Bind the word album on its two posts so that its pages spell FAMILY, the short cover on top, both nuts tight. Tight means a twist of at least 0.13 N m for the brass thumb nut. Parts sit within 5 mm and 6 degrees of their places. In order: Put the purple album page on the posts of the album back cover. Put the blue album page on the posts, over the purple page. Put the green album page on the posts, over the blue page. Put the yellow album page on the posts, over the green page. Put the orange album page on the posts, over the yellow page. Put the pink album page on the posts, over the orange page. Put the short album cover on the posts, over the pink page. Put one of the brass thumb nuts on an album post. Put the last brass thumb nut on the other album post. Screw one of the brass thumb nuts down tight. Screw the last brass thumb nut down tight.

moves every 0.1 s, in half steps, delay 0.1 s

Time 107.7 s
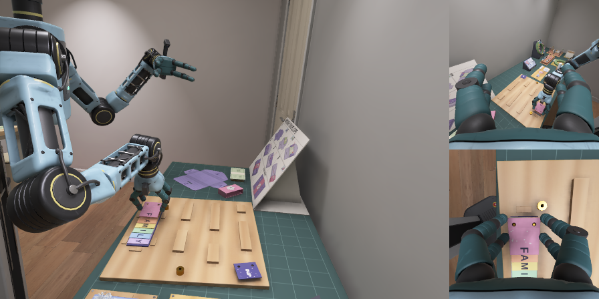C516 R449606446499593536600500501050t519467631i519533631m481534631r481466632e431556352 L455505498554516417417492445112t519566631i519434631m481434631r481566631e374551531

R498512500m500491499
Rr500509498
hold
hold
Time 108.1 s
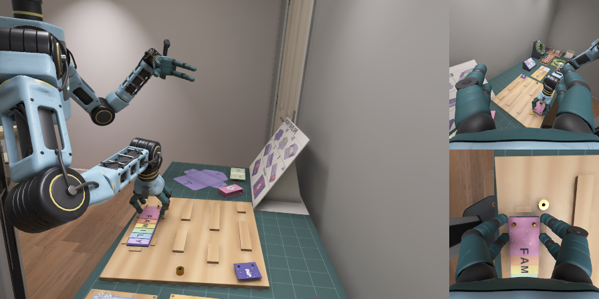C516 R449608446499593536600500501050t519467631i519533631m481534631r481466632e431556352 L455505498554516417417492445112t519566631i519434631m481434631r481566631e374551531

hold
Rt500492500i500509500m500500501r500500499
Rm500501500r500498500
Rt500493500m500502500r500497500
Rm500503500r500497500
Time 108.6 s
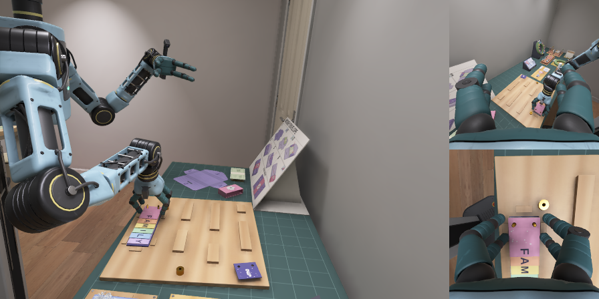C516 R449608446499593536600500501061t519461631i519538631m481535631r481465631e431556352 L455505498554516417417492445112t519566631i519434631m481434631r481566631e374551531

Rm500504500r500496500
Rm500505500r500495500
hold
hold
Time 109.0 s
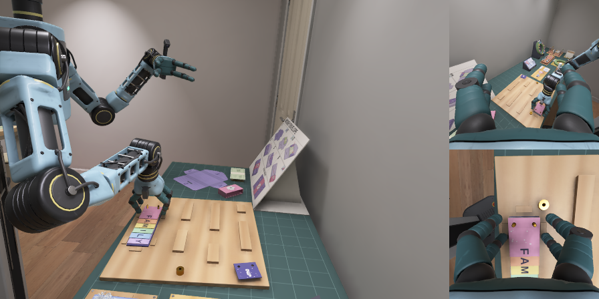C516 R449608446499593536600500501067t519458631i519541631m481539631r481461631e431556352 L455505498554516417417492445112t519566631i519434631m481434631r481566631e374551531

R498492500
R498482500m500501500
R503468495500498500500
R513456488500496500500
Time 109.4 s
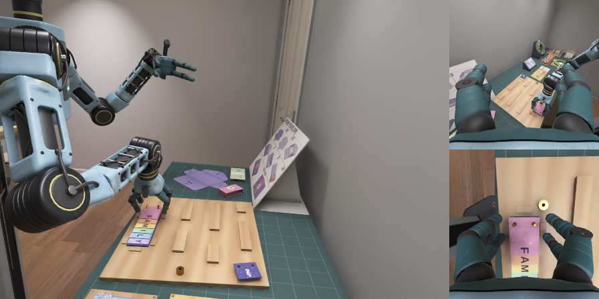C516 R449607446499593536600500501067t519458631i519542631m481541631r481459631e431556352 L455505498554516417417492445112t519566631i519434631m481434631r481566631e374551531

R533456472500494500500
R560464452500492500500
R585478431500492500500
R602490416500490500500
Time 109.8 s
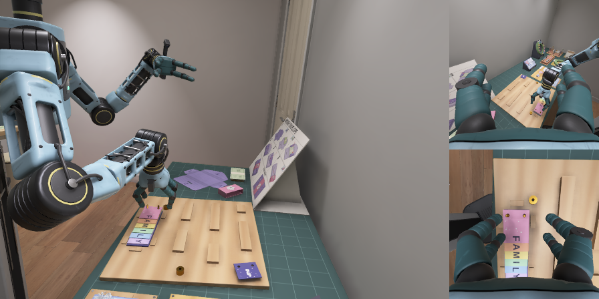C516 R455600441498593536600500505067t519458631i519542631m481541631r481459631e434552349 L455505498554516417417492445112t519566631i519434631m481434631r481566631e374551531

R612496410500490500500
R614498408500490500500
R617498407498490498500
R616498409498490498500
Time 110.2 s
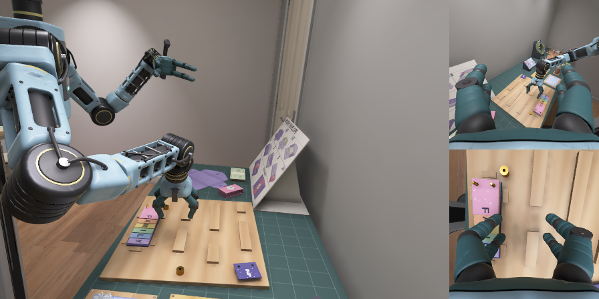C516 R473600427495593536599501511067t519458631i519542631m481541631r481459631e439543341 L456505498554516417417492445112t519566631i519434631m481434631r481566631e374551531

R616498409498490498500
R616498409500490498500
R615498406500492498500
R614500408500492498500
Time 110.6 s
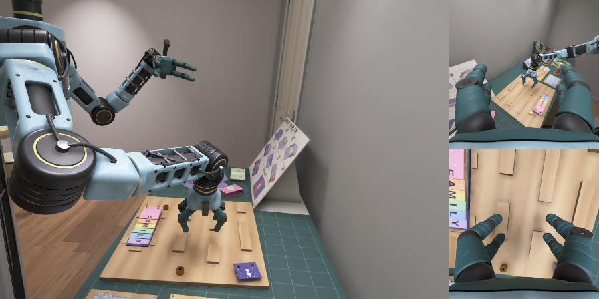C516 R493600412494593535599500516067t519458631i519542631m481541631r481459631e442537339 L456505498554516417417492445112t519566631i519434631m481434631r481566631e374551531

R610506409498492500500
R604512416498490500500
R590518427
R572520442498494498500
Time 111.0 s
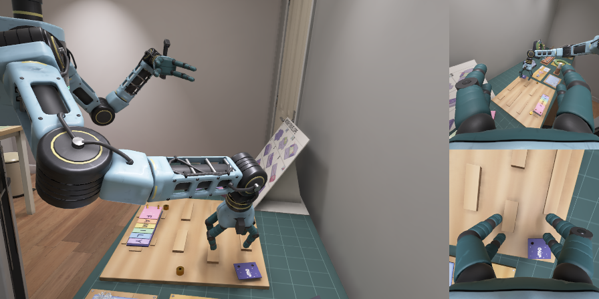C516 R511601398492593535598501521067t519458631i519542631m481541631r481459631e447537343 L456505498554516417417492445112t519566631i519434631m481434631r481566631e374551531

R550518458498496498500
R530514474
hold
hold
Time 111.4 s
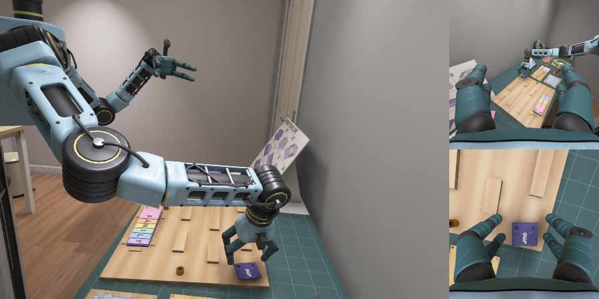C516 R520604391491593535597500524067t519458631i519542631m481541631r481459631e452537349 L456505498554516417417492445112t519566631i519434631m481434631r481566631e374551531

hold
R498500500
hold
hold
R498498502
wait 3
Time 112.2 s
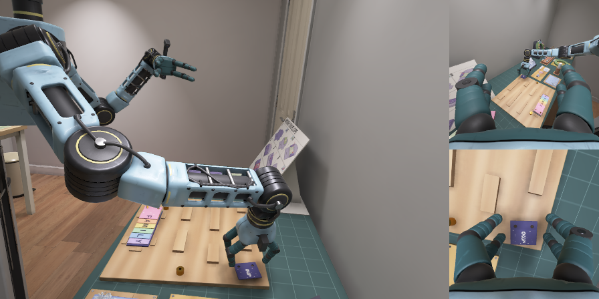C516 R520604390492593535597500524067t519458631i519542631m481541631r481459631e453538350 L456505498554516417417492445112t519566631i519434631m481434631r481566631e374551531

hold
R496498501
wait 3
R496508501500502500500
R496518501500506500500
R496528501
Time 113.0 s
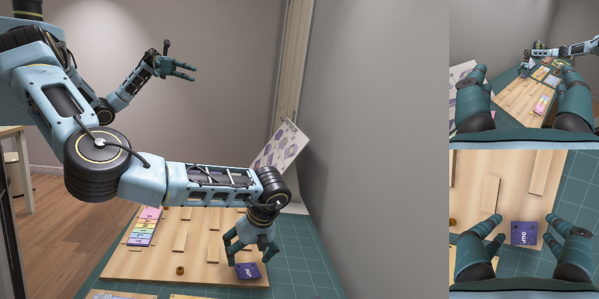C516 R520605391492593535597500523067t519458631i519542631m481541631r481459631e452538349 L456505498554516417417492445112t519566631i519434631m481434631r481566631e374551531

R496532501
R496526501498502500500
R496518501
hold
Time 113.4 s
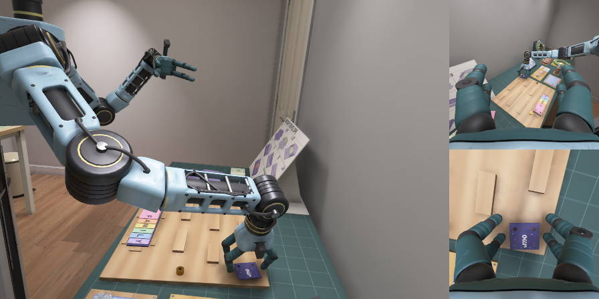C516 R520610391492593535598500521067t519458631i519542631m481541631r481459631e452539351 L456505498554516417417492445112t519566631i519434631m481434631r481566631e374551531

R498502502
hold
hold
hold
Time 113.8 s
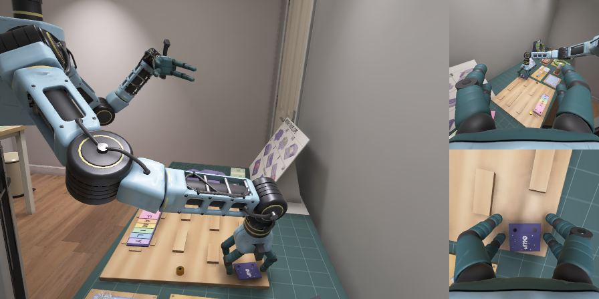C516 R520611391493594534598500521067t519458631i519542631m481541631r481459631e452540351 L455505498554516417417492445112t519566631i519434631m481434631r481566631e374551531

Rt500505500i500495500m500495500r500505500
hold
Rt500505500i500495500m500495500r500505500
Rt500505500i500495500m500495500r500505500
Ri500496500m500495500r500505500
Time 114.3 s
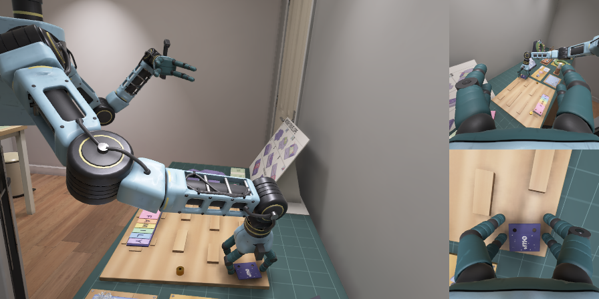C516 R520611391493594534598500521058t519463631i519537631m481539631r481462631e452540351 L456505498554516417417492445112t519566631i519434631m481434631r481566631e374551531

Rm500495500
Rt500503500i500495500m500494500r500505500
Rt500508499i500487498m500486499r500513499
R498492500t500513497i500480495m500479496r500521496
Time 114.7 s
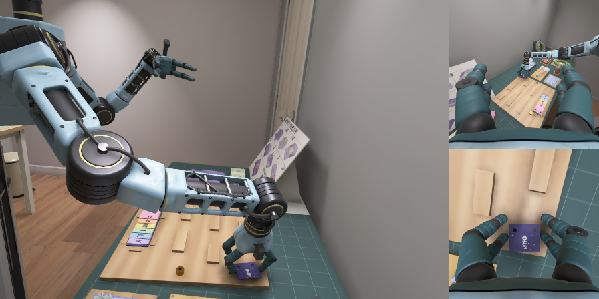C516 R520610391493594534598500521049t519468631i519532631m481536631r481465631e452540351 L456505498554516417417492445112t519566631i519434631m481434631r481566631e374551531

R498480500t500497500i500503500m500498500r500501500
R493462505t500493501m500499500
R483446511502502500500
R462446524500504500500m500498500
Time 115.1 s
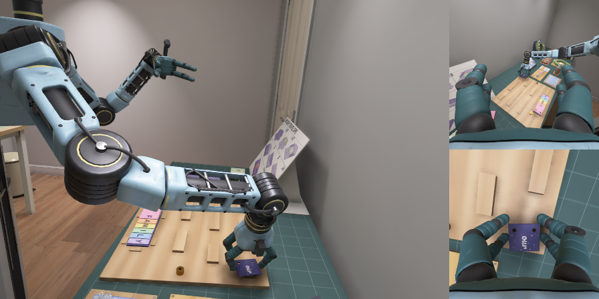C516 R520607391493594534598500521045t519468631i519529631m481535631r481465631e452539350 L456505498554516417417492445112t519566631i519434631m481434631r481566631e374551531

R435456545500506500500m500497500r500502500e472482451
R410472564500508500500
R393486579502508500500r500503500
R383494585502508500500m500496500
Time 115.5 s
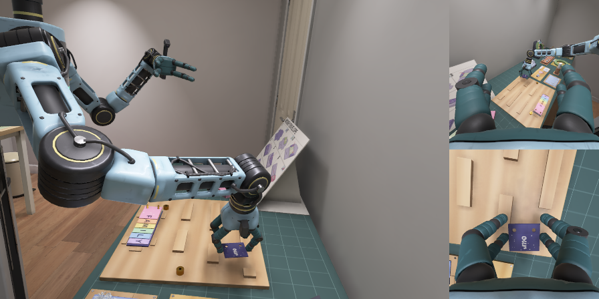C516 R510601398495594534599499517050t519467631i519533631m481535631r481465631e448536343 L456505498554516417417492445112t519566631i519434631m481434631r481566631e374551531

R380498588502508500500
R378498588502508502500r500504500
R378498590502508502500
R378498588502508502500
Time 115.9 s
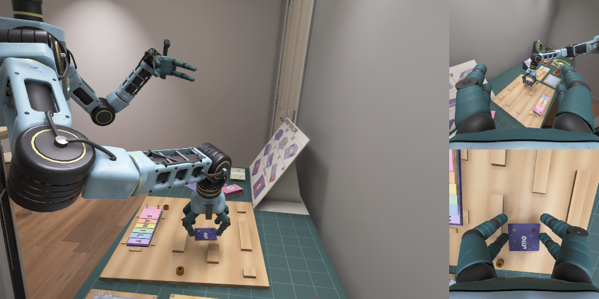C516 R491600412496594534599499512050t519467631i519533631m481534631r481465631e443535337 L456505498554516417417492445112t519566631i519434631m481434631r481566631e374551531

R380498588502508500500
R382498589502508500500m500496499r500505500
R382500589502508500500
R385502585502508500500m500495499
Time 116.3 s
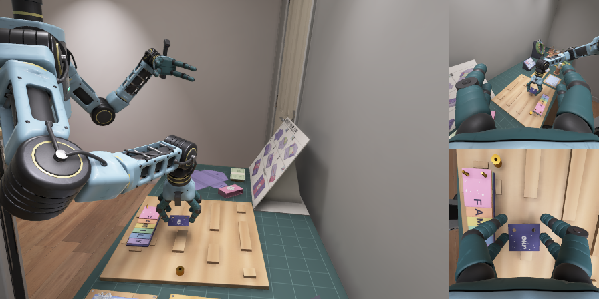C516 R472600426498594534600499508050t519467631i519533631m481534631r481465631e439540339 L456505498554516417417492445112t519566631i519434631m481434631r481566631e374551531

R390506580502508500500
R405508569502508500500r500505499
R422508557r500506499
R444508539
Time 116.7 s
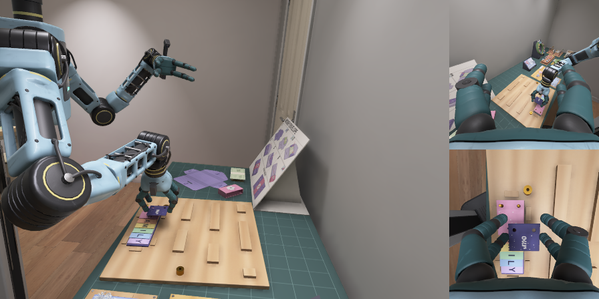C516 R455602439500594535600499503050t519467631i519533631m481534631r481466631e435549345 L455505498554516417417492445112t519566631i519434631m481434631r481566631e374551531

R466506523
R481504512m500494500
Rr500506499
hold
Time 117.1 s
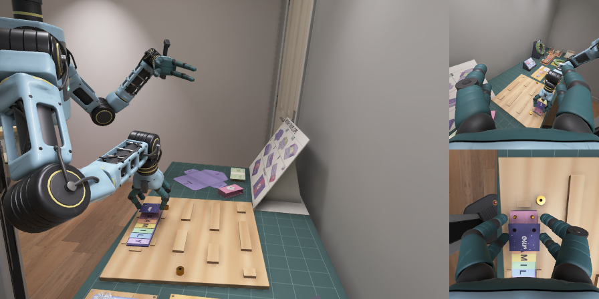C516 R449603443500594535600499502050t519467631i519533631m481534631r481466631e433553349 L455505498554516417417492445112t519566631i519434631m481434631r481566631e374551531

hold
Rr500506499
Rm500493499
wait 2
Rm500493499
Rr500507499
R500500498m500493499
hold
Rm500492499
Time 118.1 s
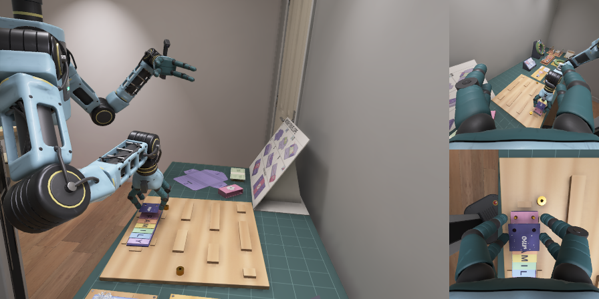C516 R449603443500594535600500502050t519467631i519533631m481534631r481466631e433554349 L455505498554516417417492445112t519566631i519434631m481434631r481566631e374551531

R498500498
hold
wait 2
R498500510r500508499
R498502520
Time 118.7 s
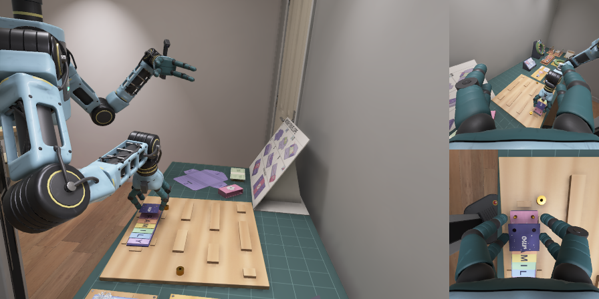C516 R449603443500594535600500502050t519467631i519533631m481534631r481466631e433553349 L455505498554516417417492445112t519566631i519434631m481434631r481566631e374551531

R498504528500502500500
R498506528m500491498
R497506522
R497506512
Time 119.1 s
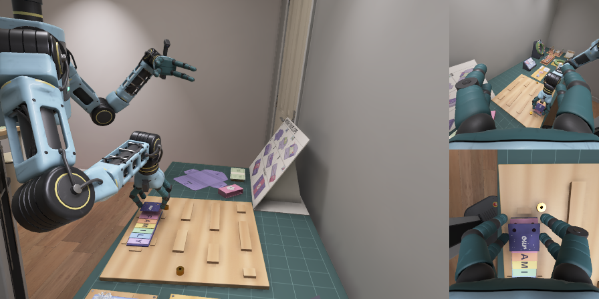C516 R449604447500594535600500502050t519467631i519533631m481534631r481466631e433556353 L456505498554516417417492445112t519566631i519434631m481434631r481566631e374551531

R499506506
R500510500
R500512500m500491499r500509499
R498514500
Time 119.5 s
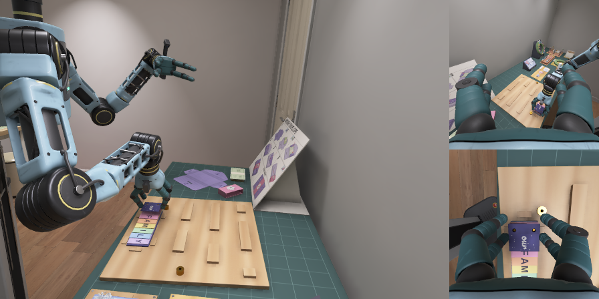C516 R449605449500594535600500502050t519467631i519533631m481534631r481466631e432557355 L455505498554516417417492445112t519566631i519434631m481434631r481566631e374551531

R498514500
R498514500
hold
hold
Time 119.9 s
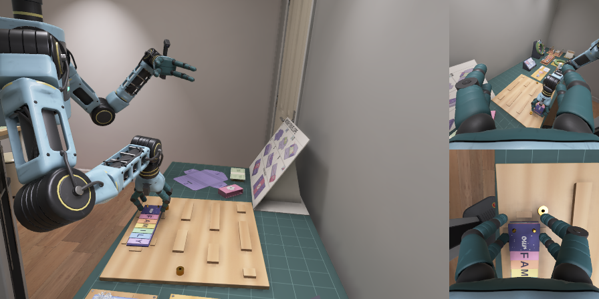C516 R449608449500594535600500502050t519467631i519533631m481534631r481466631e432557355 L455505498554516417417492445112t519566631i519434631m481434631r481566631e374551531

hold
R498500498m500491500r500510499
hold
hold
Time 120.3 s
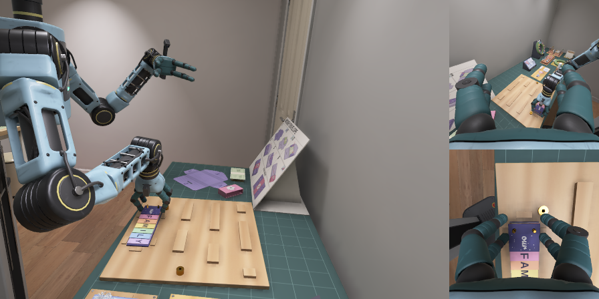C516 R449608449500594535600500502050t519467631i519533631m481534631r481466631e432557355 L455505498554516417417492445112t519566631i519434631m481434631r481566631e374551531

hold
Rt500493500i500507500m500498500r500502500
Rm500499500r500501500
Rm500500499r500500499
Rm500500499r500499500
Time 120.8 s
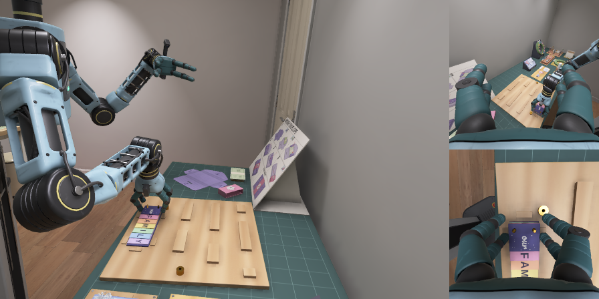C516 R449608449500594535600500502059t519462631i519537631m481535632r481466631e432557355 L455505498554516417417492445112t519566631i519434631m481434631r481566631e374551531

Rm500501499r500499500
Rm500502500r500498500
R498494500m500503500r500497500
R498488500m500503500r500496500
R500478500m500503500
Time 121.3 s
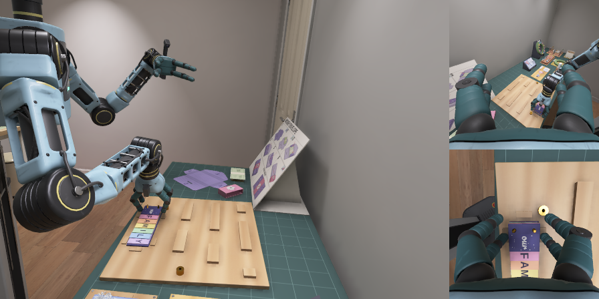C516 R449608449500594535600500502063t519460631i519540631m481537631r481463631e432557354 L455505498554516417417492445112t519566631i519434631m481434631r481566631e374551531

R503468503
R505468505
hold
hold
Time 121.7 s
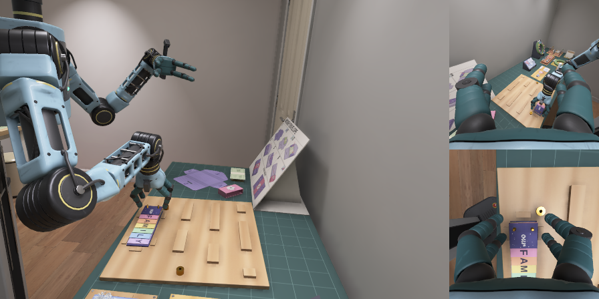C516 R449604449500594535600500501064t519460631i519540631m481539631r481461631e433557355 L455505498554516417417492445112t519566631i519434631m481434631r481566631e374551531

R498496500
hold
hold
R500494500500506500500t500506500i500494500m500494500r500506500
